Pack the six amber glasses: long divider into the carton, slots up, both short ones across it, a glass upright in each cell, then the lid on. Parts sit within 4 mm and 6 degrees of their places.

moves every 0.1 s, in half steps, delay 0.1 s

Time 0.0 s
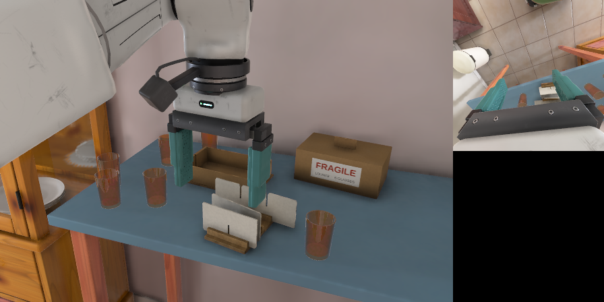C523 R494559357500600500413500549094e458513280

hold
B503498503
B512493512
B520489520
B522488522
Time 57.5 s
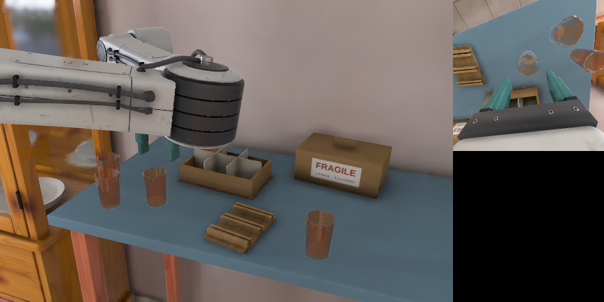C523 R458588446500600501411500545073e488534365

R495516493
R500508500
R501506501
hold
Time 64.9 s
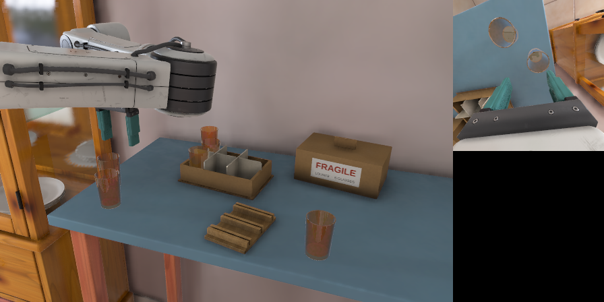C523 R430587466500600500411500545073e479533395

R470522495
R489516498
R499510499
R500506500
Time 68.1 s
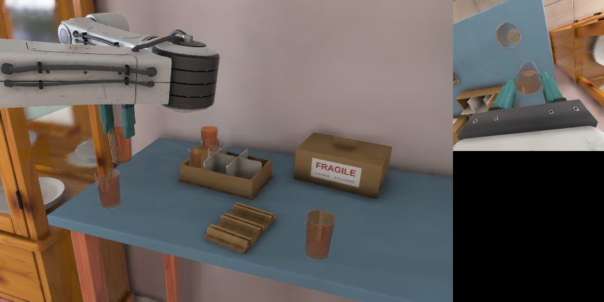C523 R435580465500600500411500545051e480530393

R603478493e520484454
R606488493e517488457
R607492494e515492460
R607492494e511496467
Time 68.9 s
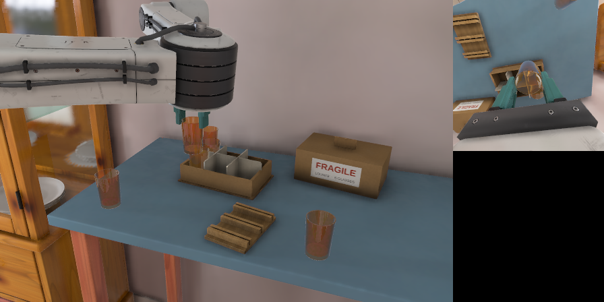C523 R479574462499600500411499545051e487525377

R603492493
R598494496
R582500495
R559506497e499492504
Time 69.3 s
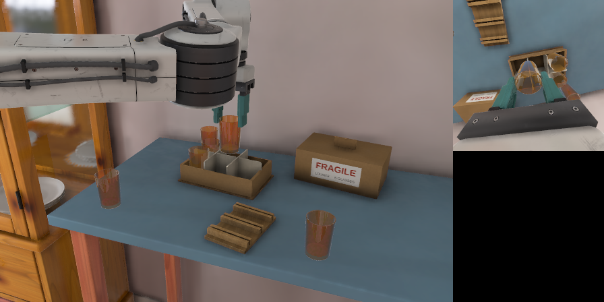C523 R500573461499600500411499545051e487524376

R534508498e499498501
R514508499e499504501
R501510501e499508499
R499508501e500502500
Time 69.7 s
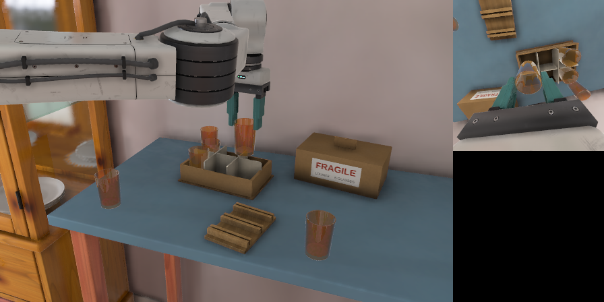C523 R507575460500600500411500545051e487524377

R500504500
hold
hold
hold
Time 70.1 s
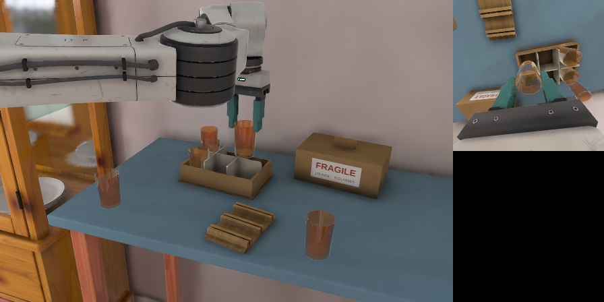C523 R507576460500600500411500545051e487524377

hold
R497514497
R497530497
R497550497
R499564499
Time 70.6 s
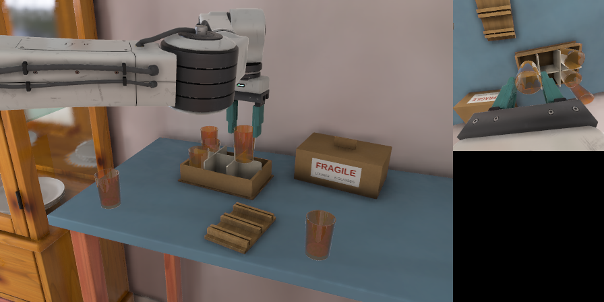C523 R507580460500600500411500545051e487526376

R500572500
R500570500e494534500
R499554501e494526500
R500534500e497514500
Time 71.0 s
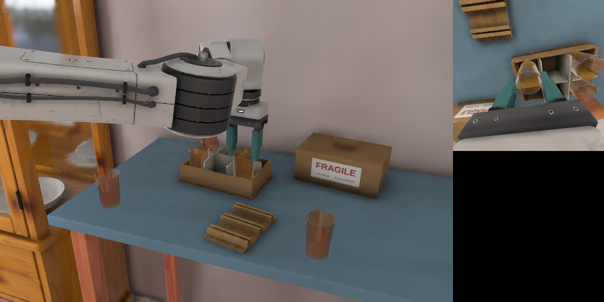C523 R506595460500600500411500545051e486534376

R500516500
hold
hold
R500500500500500500521
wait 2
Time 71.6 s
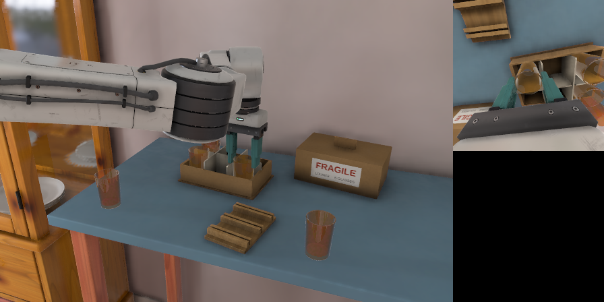C523 R506598460500600500411500545051e486536377

hold
hold
hold
R500494500
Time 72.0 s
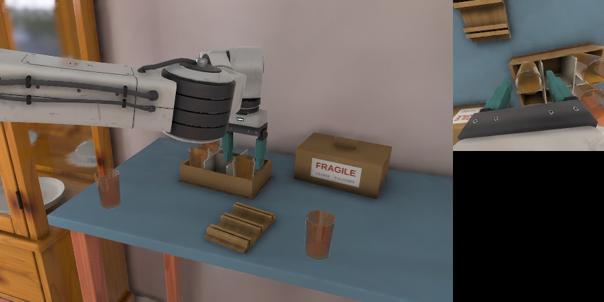C523 R506598460500600500411500545072e486536377

R500478500
R497460497
R481452494
R463454491
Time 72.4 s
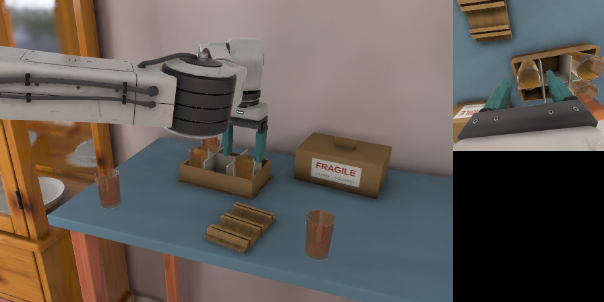C523 R506593460500600500411500545072e486534376

R433472485
R410488478e507500468
R394498475e505504470
R392500473
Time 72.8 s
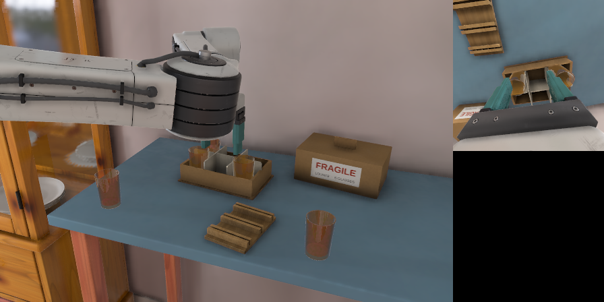C523 R491588456500600500411500545072e487532371

R389502474
R389500474
R389500474e499510499
R388502475e496508510
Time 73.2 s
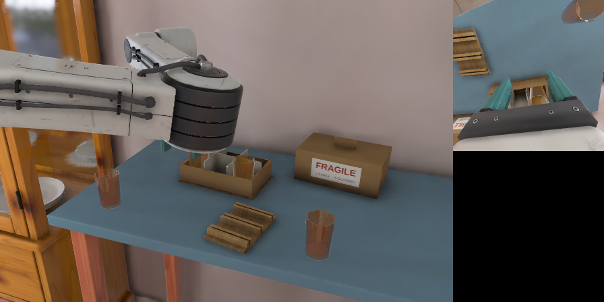C523 R465588450500600500411500545072e488535367

R388500475e495508517
R389500474
R394502475
R402506477
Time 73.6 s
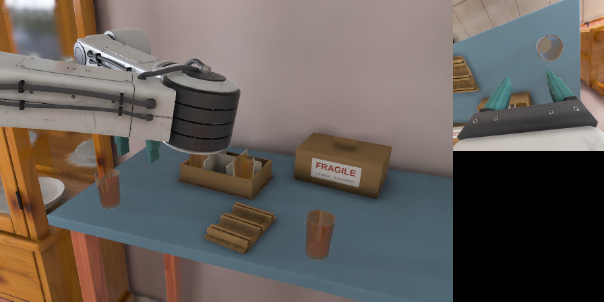C523 R445588446500600500411500545072e487537370

R425510481
R450514487
R476514494
R491512498
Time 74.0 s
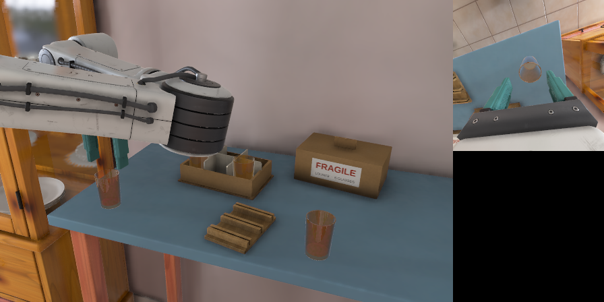C523 R430590442500600500411500545072e485540376

R500508500
R501506501
hold
R500500500
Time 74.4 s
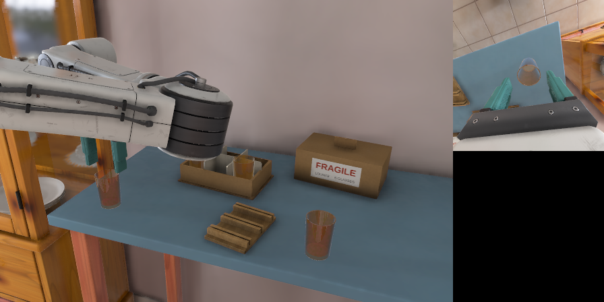C523 R430592442500600500411500545072e484542376

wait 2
R497514500
R497530500
R497534500e497514497
R500528500
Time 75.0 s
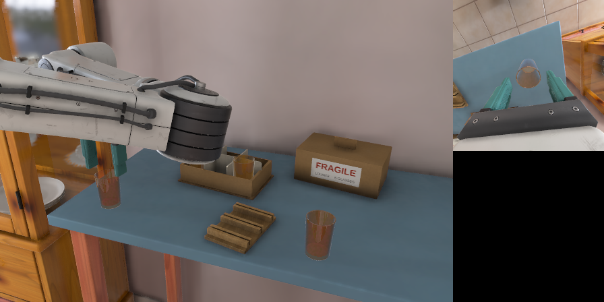C523 R430595442500600500411500545072e484544376

R501516499
hold
hold
hold
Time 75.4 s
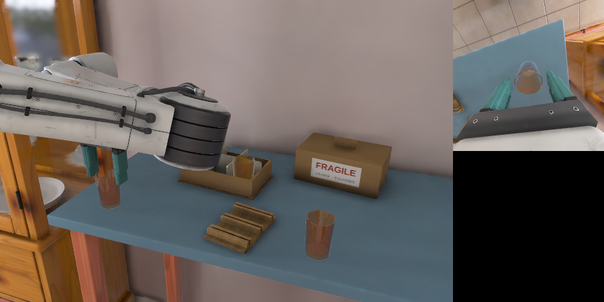C523 R430599442500600500411500545072e484545375

hold
R500498500500500500475
hold
hold
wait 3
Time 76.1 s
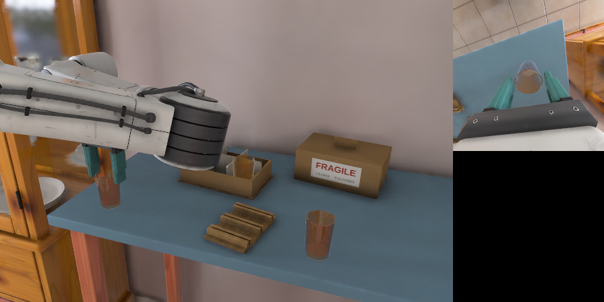C523 R430599442500600500411500545059e484545375

R500500500
hold
R500498500500500500495
R501480501
R504458501
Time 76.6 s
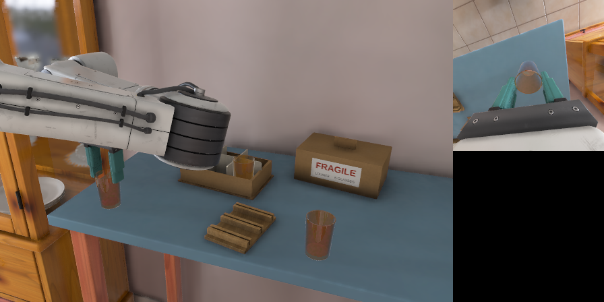C523 R430598442500600500411500545051e484545375

R516434506
R533418514
R558420522e515420495
R579436528e516412485
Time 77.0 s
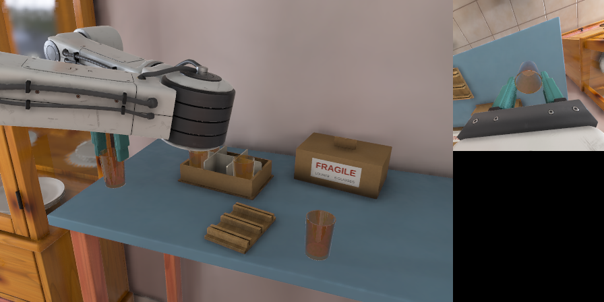C523 R435584445500600500411500545051e485538376

R595458534e512438481
R603476538
R604486540
R606490541
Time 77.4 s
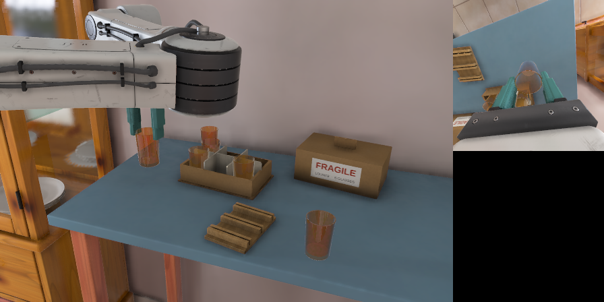C523 R455576452499600500411499545051e488526373

R606492541
R606492541e497488516
R606492541e495484520
R607492539e493484529
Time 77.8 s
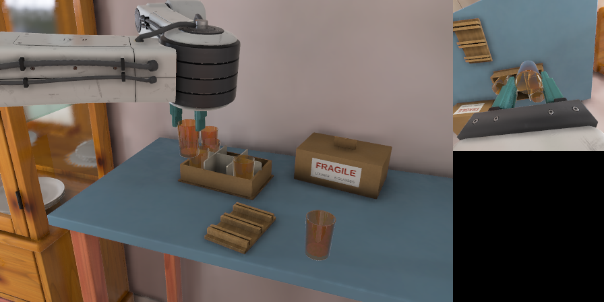C523 R477574460499600500411499545051e487524375

R607494539
R606490541
R601494540
R594496536
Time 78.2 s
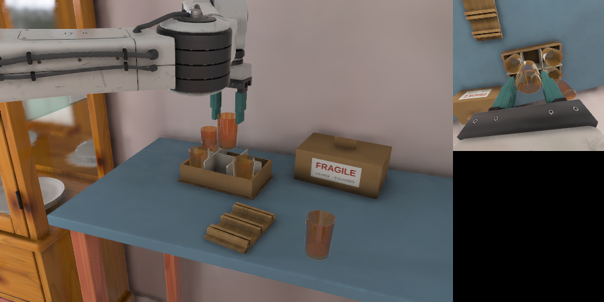C523 R500573469499600500411499545051e485521383

R572504527
R548510519
R523512510
R507510504
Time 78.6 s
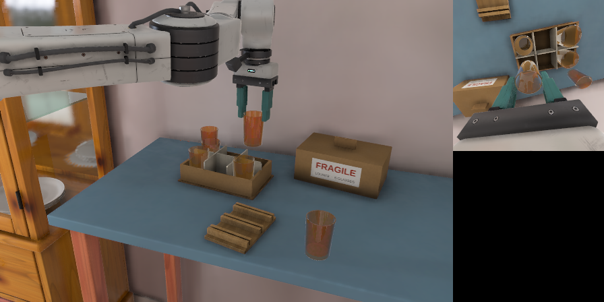C523 R513574474499600500411499545051e481521394

R500508500
R500506500e500494497
Re500492500
hold
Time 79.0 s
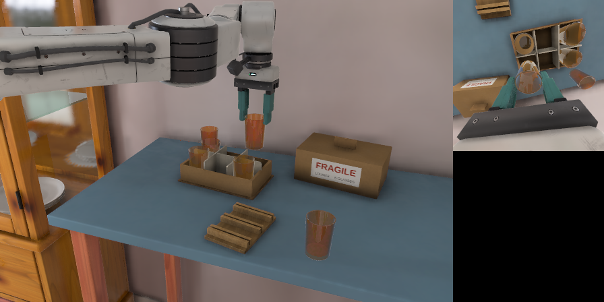C523 R514576474500600500411500545051e480521395

hold
hold
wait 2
R499512501
R499530501
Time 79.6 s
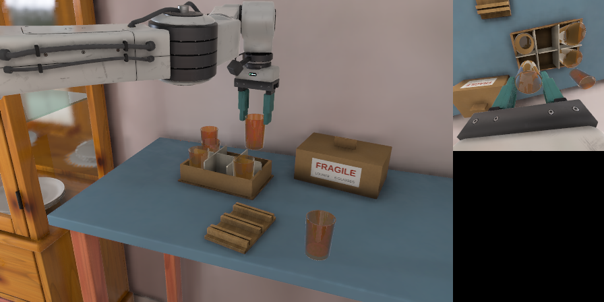C523 R514576474500600500411500545051e480521395

R499552501
R500566500
R500572500
R499568499
